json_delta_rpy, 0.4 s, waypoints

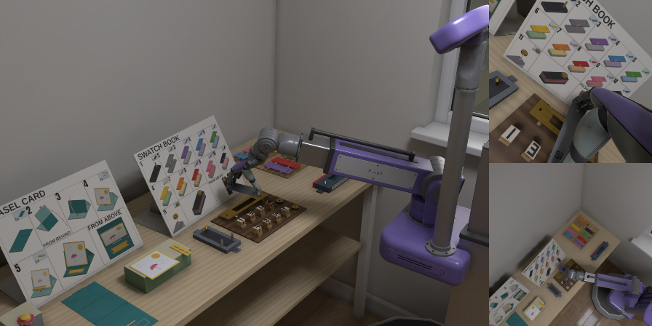R 615 279 103, -9 0 -100, 100 -4 -9, 93, tips 14 -19 118, 21 107 117, 4 112 120, -13 113 116, -28 102 98. Base. Camera -493 1775 1135, 53 -72 -45, -81 -59 0

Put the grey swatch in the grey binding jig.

{"arm": {"position": {"x": -17.2, "y": 102.5, "z": -8.2}, "rotation": {"roll": 0.3, "pitch": 0.4, "yaw": -0.5}, "thumb": {"thumb_x": -0.3, "thumb_y": 3.9, "thumb_z": 1.0}, "index": {"index_x": 0.0, "index_y": 1.2, "index_z": -0.3}, "middle": {"middle_x": 0.2, "middle_y": -4.2, "middle_z": 0.8}, "ring": {"ring_x": 0.1, "ring_y": -2.2, "ring_z": 1.0}, "little": {"little_x": 0.3, "little_y": 0.3, "little_z": -0.4}}, "base": {"forward": 0.2, "left": -0.2, "turn_left": 0.0}}
